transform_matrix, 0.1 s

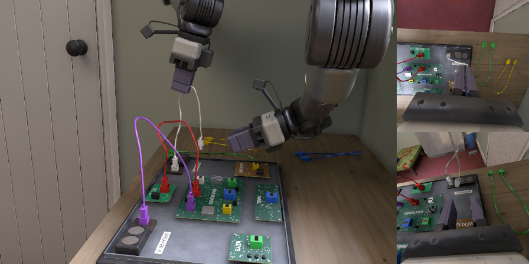R 145 63 89, -59 71 -40, 77 64 0, 30. L 71 162 210, -14 22 -96, 86 51 0, 1. Base. Camera -476 -478 344, 66 70 -27, 73 -68 1
right matrix: -0.252 0.769 -0.588 0.145 0.307 0.639 0.705 0.063 0.918 -0.003 -0.396 0.089; gripper: 0.030
left matrix: -0.492 0.860 -0.136 0.071 0.830 0.511 0.225 0.162 0.263 -0.003 -0.965 0.210; gripper: 0.001
base: 0.000 0.000 0.000

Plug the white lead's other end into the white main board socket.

right matrix: -0.252 0.769 -0.587 0.135 0.306 0.639 0.706 0.076 0.918 -0.002 -0.396 0.095
left matrix: -0.492 0.860 -0.136 0.071 0.830 0.511 0.225 0.162 0.263 -0.002 -0.965 0.210; gripper: 0.000
